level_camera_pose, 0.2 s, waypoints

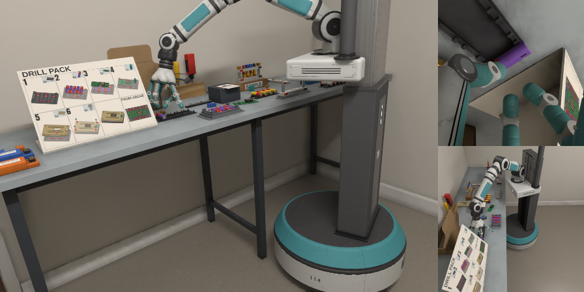R -270 297 1379, -25 95 -20, -76 -32 -56, 26, tips 0 -21 147, 111 -36 131, 12 17 147, -12 17 147, -113 -37 129. Base. Camera 1183, -3 34 94, 100 8 0
R432574595475595480424468444026t500500500i500500500m500500500r500500500l500500500 B500500500

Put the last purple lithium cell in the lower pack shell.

R433574595474595480424467444026t500499500i502499498
